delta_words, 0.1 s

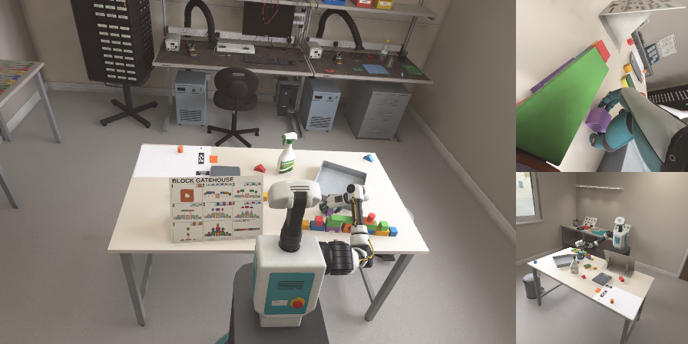R 495 1236 1223, 0 94 34, -100 0 0, 51, tips 15 14 124, 23 79 125, 6 80 125, -10 40 66, -22 39 60. Base. Camera 1256, 6 63 77, 100 -10 0

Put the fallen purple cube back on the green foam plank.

R right 0 close 6t500505500i500495500m500495500r500500500l500500500 B500500500
